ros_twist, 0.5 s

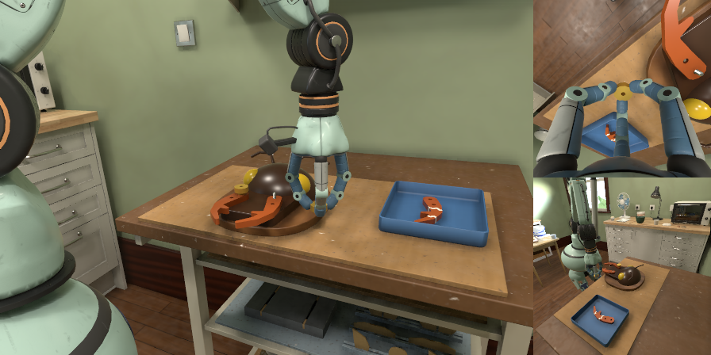R 336 -202 83, 0 0 -100, 89 46 0, 22, tips 0 -17 146, 17 11 146, -17 10 146. Base. Camera -186 -430 331, 80 50 -33, 52 -85 -5

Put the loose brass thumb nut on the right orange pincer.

twist: {linear: {x: 0.034, y: 0.089, z: 0.058}, angular: {x: 0.00, y: 0.00, z: 1.73}}
gripper: {position: 0.007}
thumb: {thumb_x: 0.000, thumb_y: 0.007, thumb_z: -0.003}
index: {index_x: -0.007, index_y: -0.005, index_z: -0.006}
middle: {middle_x: 0.007, middle_y: -0.004, middle_z: -0.006}
cmd_vel: {linear: {x: 0.000, y: 0.000}, angular: {z: 0.000}}
